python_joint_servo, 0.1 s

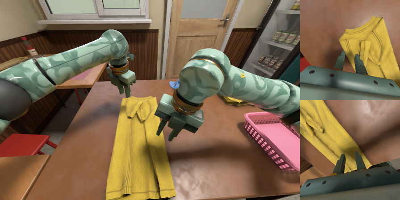R joints 102 36 -67 125 -123 113 -103, 456 -76 88, 1 28 -96, -43 -87 -25, 29. L joints 115 11 -82 65 121 -116 51, 682 65 90, 14 1 -99, -65 -75 -10, 29. Torso joints 114. Base. Head -6 40. Camera 265 -8 391, 76 -8 -64, -10 -99 0
right.servo_j([1.784, 0.634, -1.176, 2.188, -2.146, 1.967, -1.804])
right.gripper.move(0.029)
left.servo_j([2.002, 0.200, -1.431, 1.139, 2.115, -2.033, 0.885])
left.gripper.move(0.029)
torso.move(0.114)
base.move(0.000, 0.000, 0.000)
head.move(-0.100, 0.699)

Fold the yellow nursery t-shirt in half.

right.servo_j([1.809, 0.640, -1.196, 2.090, -2.160, 2.014, -1.791])
left.servo_j([1.976, 0.225, -1.379, 1.102, 2.144, -2.054, 0.711])
head.move(-0.101, 0.699)
